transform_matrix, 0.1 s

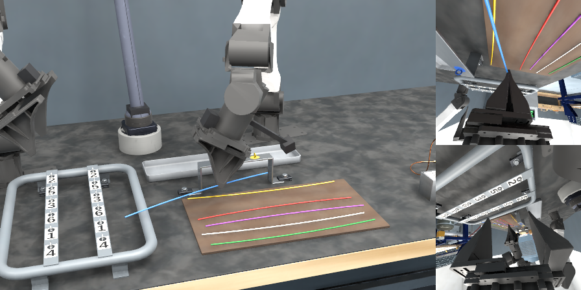R 197 -242 983, 14 56 -81, -94 34 8, 75. L 351 65 904, -8 -51 -86, 99 -15 0, 0. Camera 1214 -282 1377, -86 34 -39, 37 93 -2
right matrix: -0.323 -0.936 0.141 0.197 -0.752 0.344 0.563 -0.242 -0.575 0.076 -0.815 0.983; gripper: 0.075
left matrix: 0.128 0.989 -0.078 0.351 0.848 -0.150 -0.508 0.065 -0.514 -0.001 -0.858 0.904; gripper: 0.000

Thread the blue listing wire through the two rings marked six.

right matrix: -0.324 -0.936 0.141 0.197 -0.751 0.345 0.563 -0.242 -0.575 0.076 -0.815 0.983
left matrix: 0.139 0.987 -0.084 0.351 0.845 -0.162 -0.509 0.065 -0.516 -0.001 -0.856 0.903
